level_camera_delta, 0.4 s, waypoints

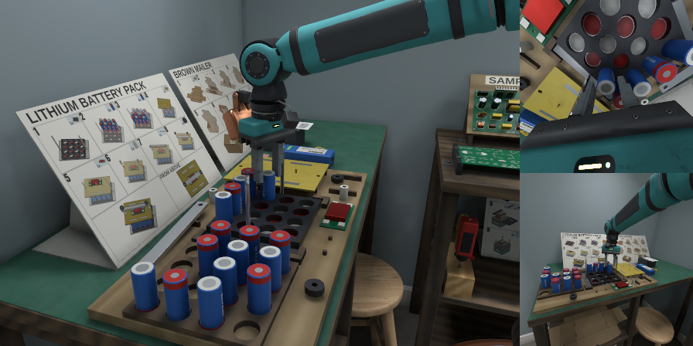R 13 321 779, 0 100 0, -75 0 -66, 40. Camera 1217, 0 38 92, 100 1 0

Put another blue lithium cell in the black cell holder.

R488460477500503500500
